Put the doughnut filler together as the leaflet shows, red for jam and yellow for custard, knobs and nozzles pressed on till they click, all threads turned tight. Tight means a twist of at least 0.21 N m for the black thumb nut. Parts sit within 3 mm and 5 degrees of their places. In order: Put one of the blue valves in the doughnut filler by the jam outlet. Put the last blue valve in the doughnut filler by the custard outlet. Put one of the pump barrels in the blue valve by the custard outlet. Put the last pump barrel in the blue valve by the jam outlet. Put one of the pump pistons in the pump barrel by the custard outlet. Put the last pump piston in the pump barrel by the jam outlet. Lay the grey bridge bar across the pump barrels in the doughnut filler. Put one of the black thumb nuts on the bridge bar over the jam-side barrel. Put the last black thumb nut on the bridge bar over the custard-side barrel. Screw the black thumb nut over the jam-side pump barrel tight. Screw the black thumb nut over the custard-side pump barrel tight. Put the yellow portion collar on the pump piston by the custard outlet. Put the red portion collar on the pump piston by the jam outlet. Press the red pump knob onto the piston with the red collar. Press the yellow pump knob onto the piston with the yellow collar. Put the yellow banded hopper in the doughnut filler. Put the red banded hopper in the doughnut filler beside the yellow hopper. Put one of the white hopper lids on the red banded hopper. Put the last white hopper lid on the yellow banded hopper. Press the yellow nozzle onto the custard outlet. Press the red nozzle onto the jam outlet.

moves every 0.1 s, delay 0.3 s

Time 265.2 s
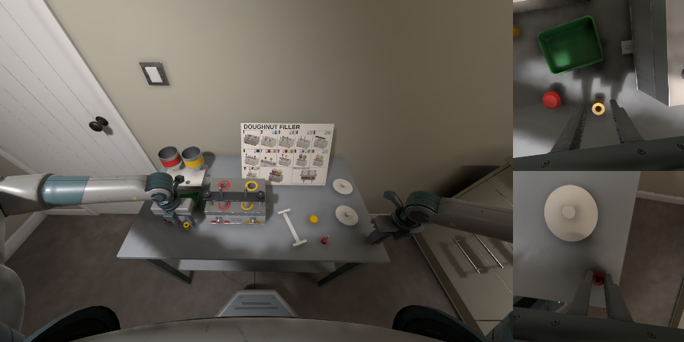C549 R619675311500600500600500500023e670564258 L432673323500600500600500501046e359576292 E500549

hold
hold
L500500499500500500460
L500500499500500500460
L500500499500500500460
L499499499500500500490
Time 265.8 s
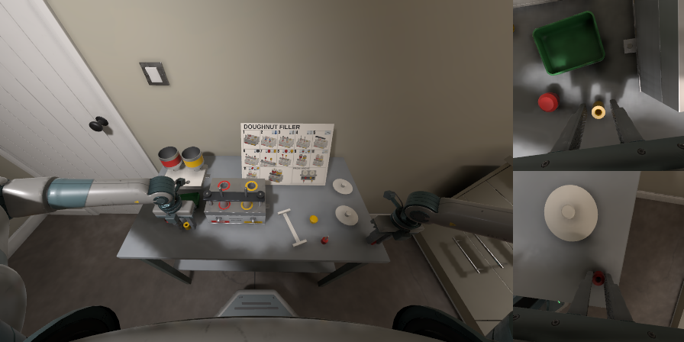C549 R619675311500600500600500500023e670564258 L432676323500600500600500501046e359578292 E500549

L499499499500500500490
L499499499500500500490
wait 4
L500495499
L500490499
L500486499
L500485499
L499488499
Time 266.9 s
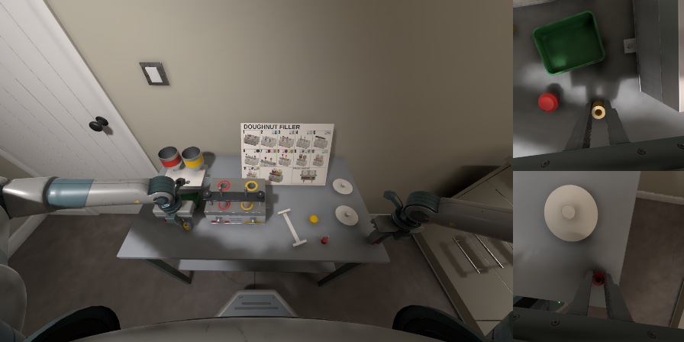C549 R619675311500600500600500500023e670564258 L432676323500600500600500501023e359578292 E500549

hold
hold
L500499499
hold
hold
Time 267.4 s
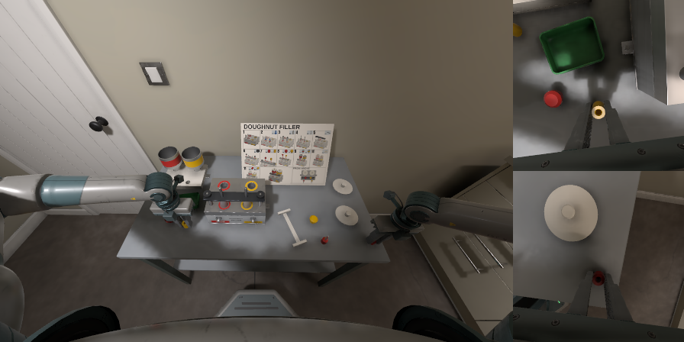C549 R619675311500600500600500500023e670564258 L432671323500600500600500501023e358576291 E500549

hold
L500503499
L500507499
L500511499
L499512499
L499510499
L499508500
hold
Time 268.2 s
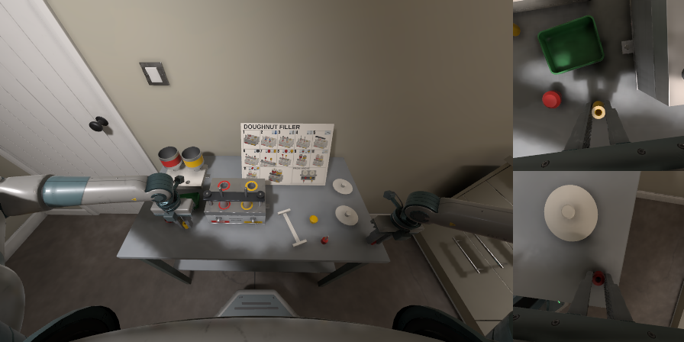C549 R619675311500600500600500500023e670564258 L432673323500600500600500501023e359577292 E500549

hold
hold
hold
L500500499500500500511
hold
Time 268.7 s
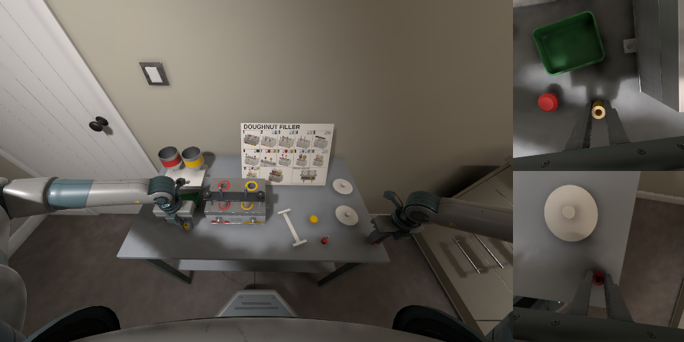C549 R619675311500600500600500500023e670564258 L432676323500600500600500501023e359578292 E500549

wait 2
L499496499
L499490499
L499478499500500500510e496487500
L500465499e495480501
L500460499
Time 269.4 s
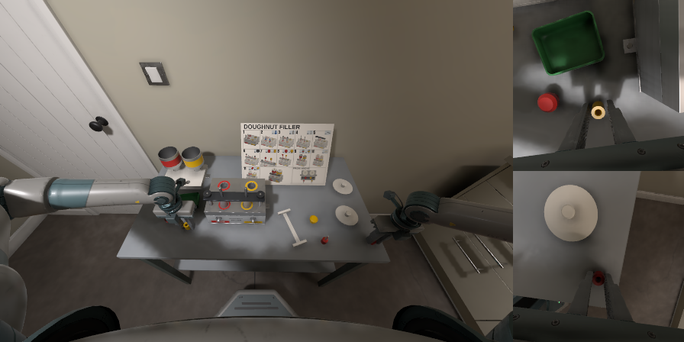C549 R619675311500600500600500500023e670564258 L432676323500600500600500501034e359578292 E500549

L500464498
L500475498500501500500
L500486499
L499494499500500500503
hold
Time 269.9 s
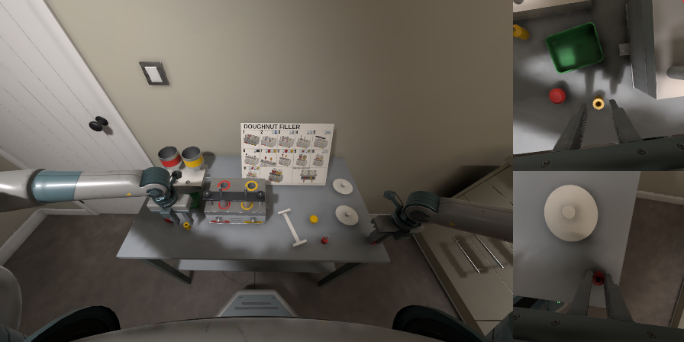C549 R619675311500600500600500500023e670564258 L432665323500600500600500501044e357572291 E500549

L499499499
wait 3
L500505499
L500512500
L500523500
L500530500
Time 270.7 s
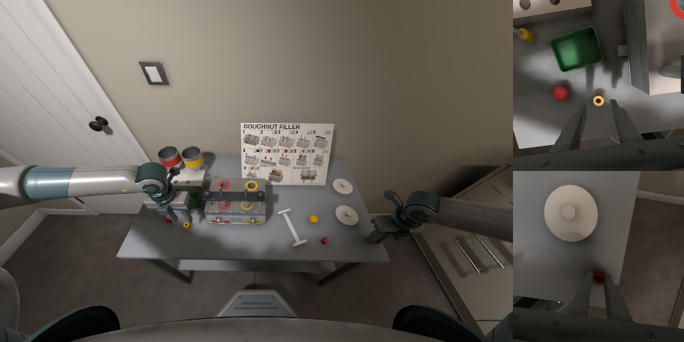C549 R619675311500600500600500500023e670564258 L432661323500600500600500501047e357570291 E500549

L500532499500501499500
L500530499
L499522499
L499515499500500500500
hold
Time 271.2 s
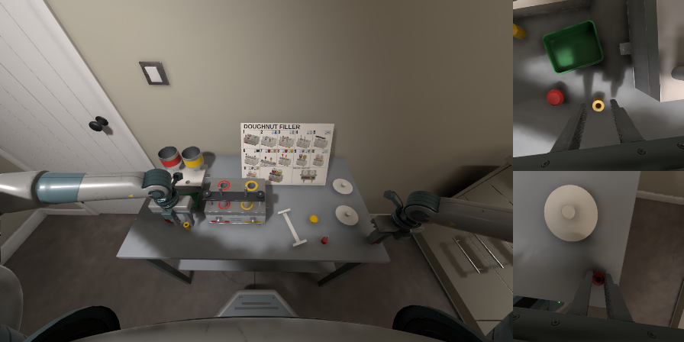C549 R619675311500600500600500500023e670564257 L432670323500600500600500501047e358574292 E500549

L500503499
hold
hold
L499499499500500500460
L499499499500500500460
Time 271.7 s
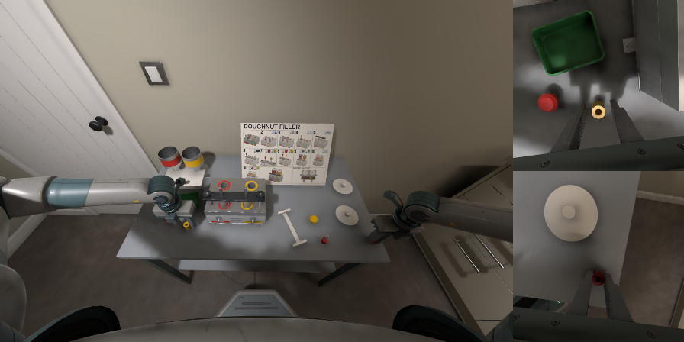C549 R619675311500600500600500500023e670564257 L432676323500600500600500500047e359578292 E500549

L499499499500500500474
hold
hold
hold
hold
hold
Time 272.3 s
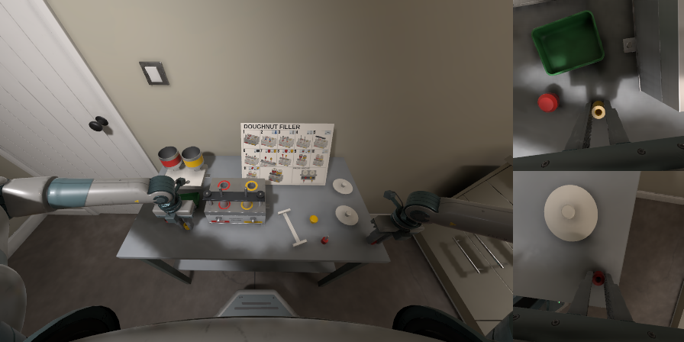C549 R619675311500600500600500500023e670564257 L432676323500600500600500500023e359578292 E500549

L500495499
L500490499
L500485499
L500485499
L500488499
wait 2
L499499499
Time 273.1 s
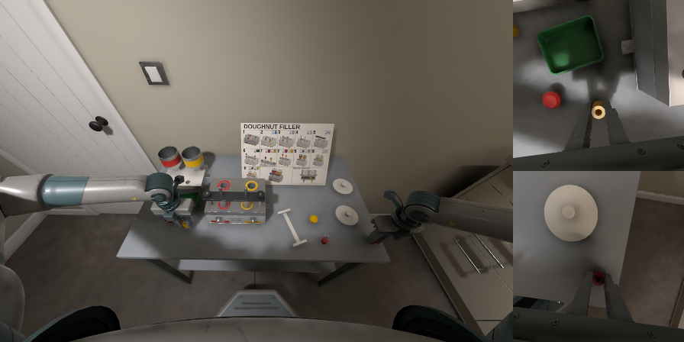C549 R619675311500600500600500500023e670564257 L432672323500600500600500500023e358576291 E500549

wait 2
L500503499
L500507499
L500511499
L499512499
L499511499
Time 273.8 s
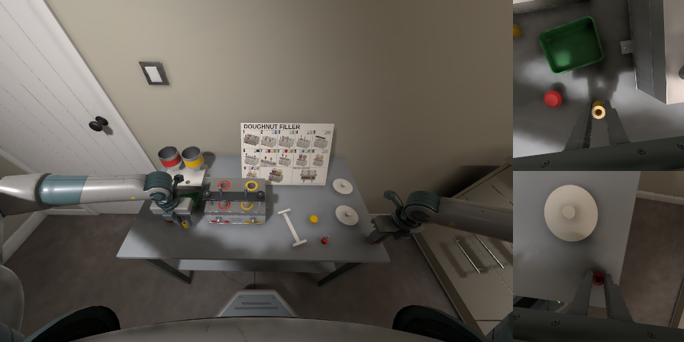C549 R619675311500600500600500500023e670564258 L432671323500600500600500500023e358575291 E500549

L499508499
Le502499503
hold
hold
L500500499
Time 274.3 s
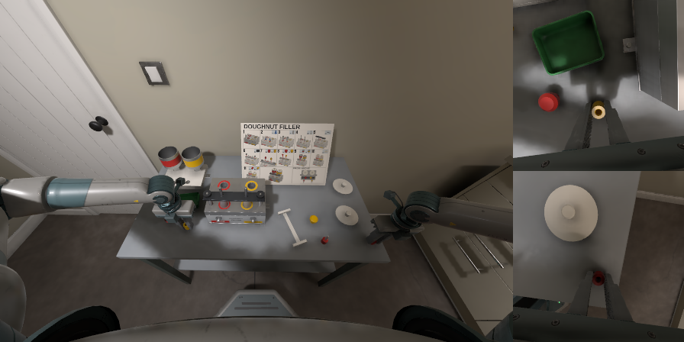C549 R619675311500600500600500500023e670564257 L432676323500600499600500500023e359578291 E500549

hold
hold
L500500499500500500511
hold
hold
hold
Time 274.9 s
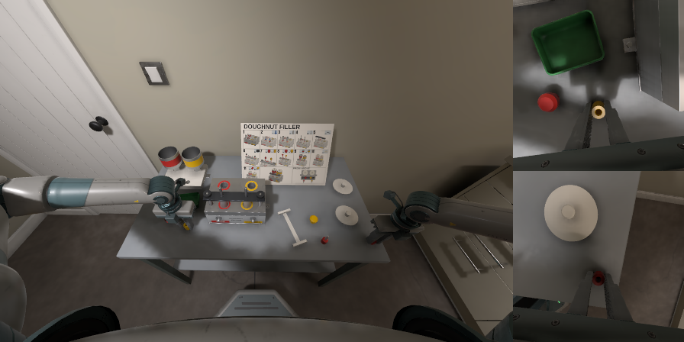C549 R619675311500600500600500500023e670564258 L432676323500600500600500500024e359577292 E500549

L499496499
L499489499
L499478500500500500510
L500465500
L500460499
L500464499501500500500
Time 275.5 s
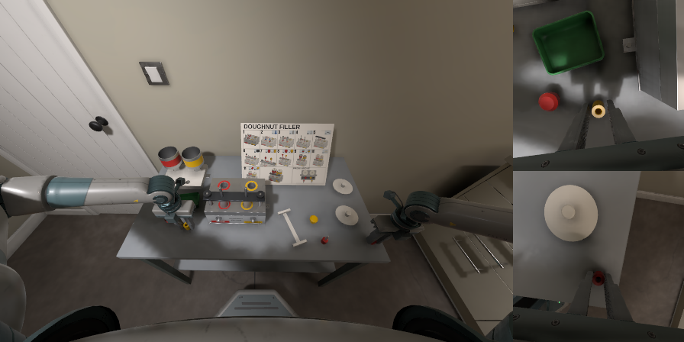C549 R619675311500600500600500500023e670564257 L432675323500600500600500500035e359577292 E500549

L499475499
L499486499
L499494499500500500503
hold
hold
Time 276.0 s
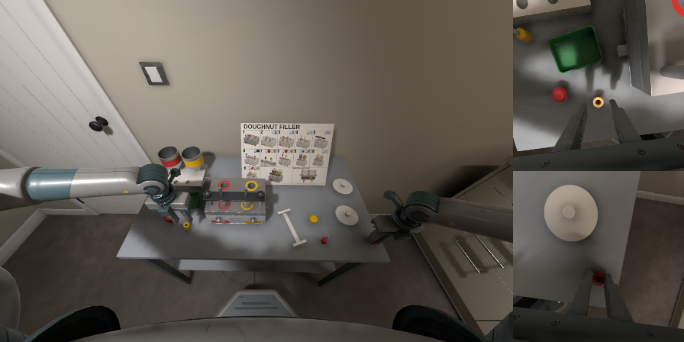C549 R619675311500600500600500500023e670564258 L432662323500600500600500500044e357571291 E500549

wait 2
L500505499
L500512499
L500522499
L499530499
L499533498
L499530499
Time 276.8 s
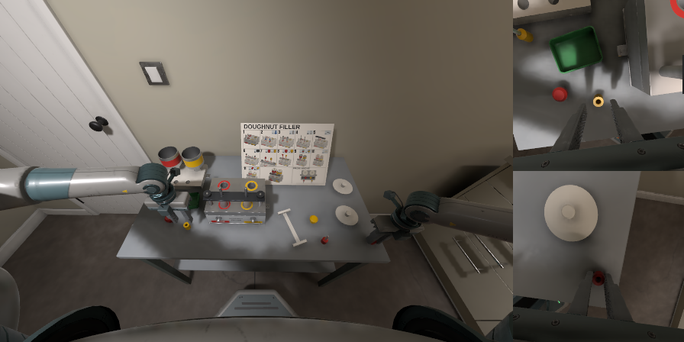C549 R619675311500600500600500500023e670564258 L432663323500600500600500500047e357571291 E500549

L500522499
L500514499
L500507499
hold
hold
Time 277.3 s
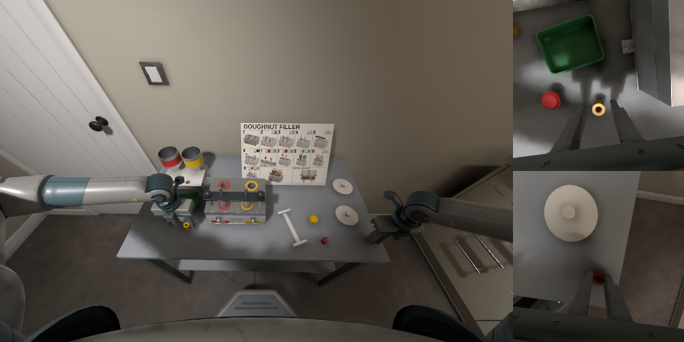C549 R619675311500600500600500500023e670564257 L432674323500600500600500500047e359577291 E500549

hold
L500500499500500500460
L500500499500500500460
L499500499500500500471
hold
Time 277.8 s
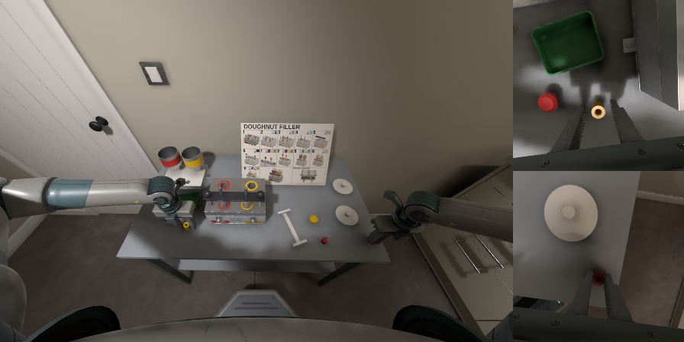C549 R619675311500600500600500500023e670564258 L432676323500600500600500500047e359578291 E500549

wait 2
L500495499
L500490499e499493502
L500485500e499489503
L499484499e498490501
L499488499
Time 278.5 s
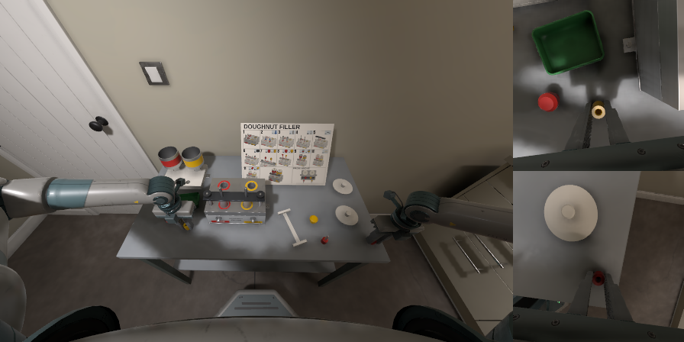C549 R619675311500600500600500500023e670564258 L432676323500600500600500500023e359578291 E500549

hold
hold
hold
hold
L500503499
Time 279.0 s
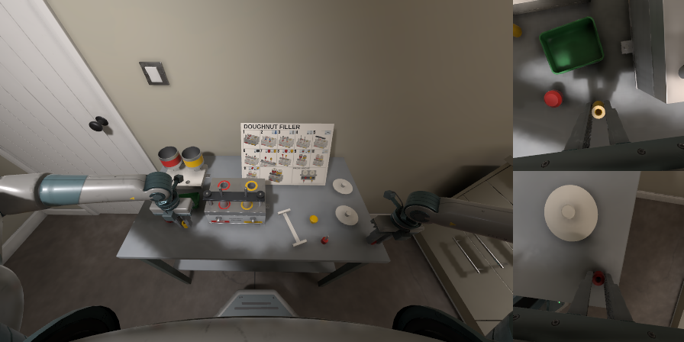C549 R619675311500600500600500500023e670564258 L432671323500600500600500500023e358575291 E500549

L500507500
L500511499
L500512500
L500511499
L499508499
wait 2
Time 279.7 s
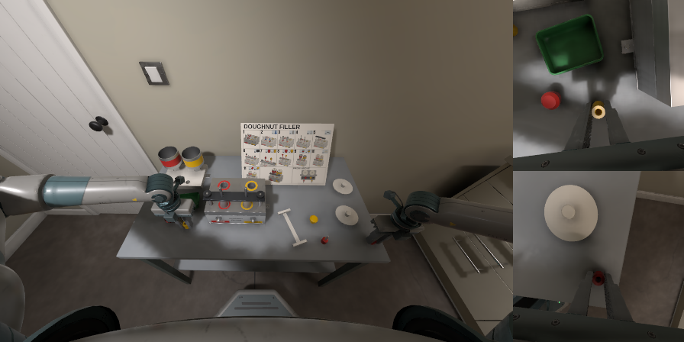C549 R619675311500600500600500500023e670564258 L432674323500600500600500500023e359576292 E500549

hold
L500500500
hold
hold
L500500499500500500511
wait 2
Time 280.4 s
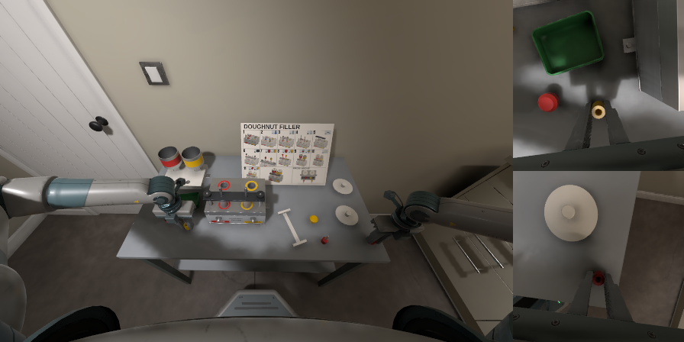C549 R619675311500600500600500500023e670564258 L432676323500600500600500500023e359577292 E500549

hold
L499496499
L499489499
L499478499500500499510
L500465499
L499461499500500500500
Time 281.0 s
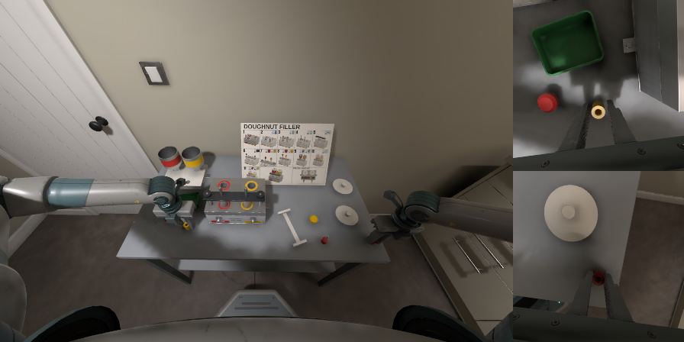C549 R619675311500600500600500500023e670564258 L432676323500600500600500500034e359578292 E500549

L500464500
L499475499
L500486499
L499494499500500500503
hold
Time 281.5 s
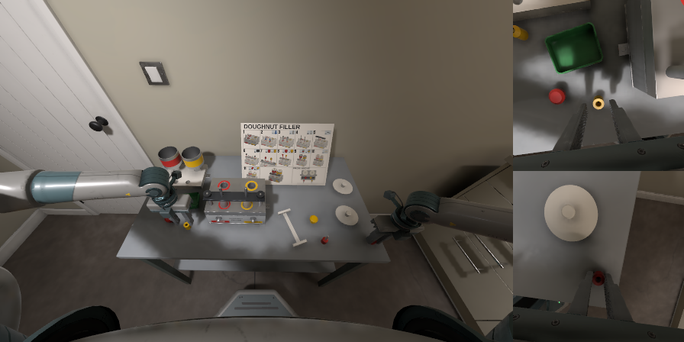C549 R619675311500600500600500500023e670564258 L432665323500600500600500500044e357572291 E500549

hold
L500499499
hold
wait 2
L500505499
L500512499
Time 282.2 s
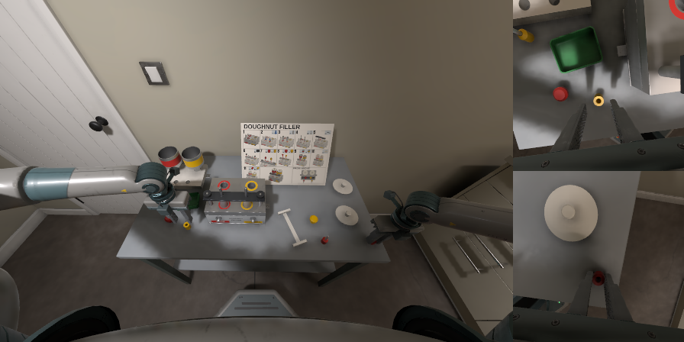C549 R619675311500600500600500500023e670564258 L432661323500600500600500500047e356571290 E500549

L500523499e506509505
L500531499
L500533499
L500530499
L500522499500500500500
L499514499
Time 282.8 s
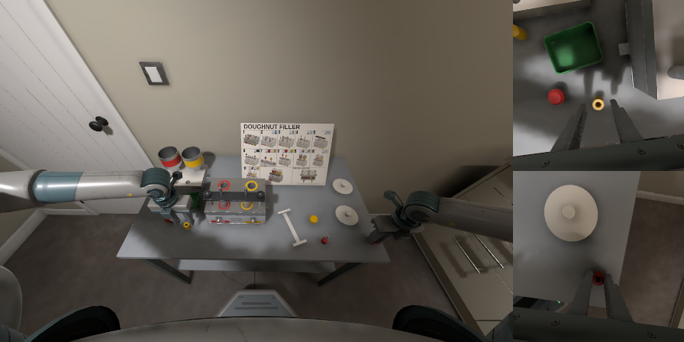C549 R619675311500600500600500500023e670564258 L432668323500600500600500500047e358573291 E500549

L499507499
hold
hold
hold
L500499499500500500460
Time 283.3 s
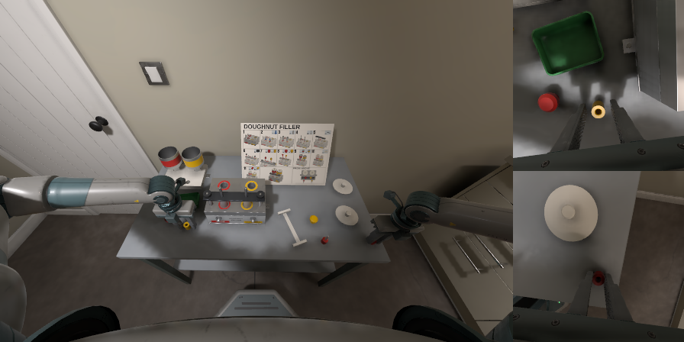C549 R619675311500600500600500500023e670564257 L432676323500600500600500500047e359577292 E500549

L500499499500500500460
L500499499500500500462
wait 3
L499495500
L499490500
L499485499
L499485498
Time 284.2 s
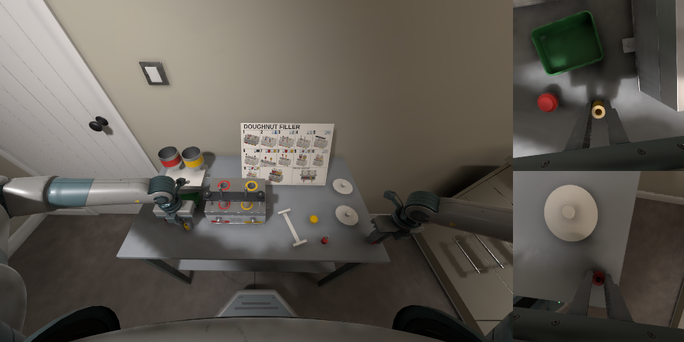C549 R619675311500600500600500500023e670564258 L432676323500600500600500500023e359577292 E500549

L499488498
hold
hold
hold
hold
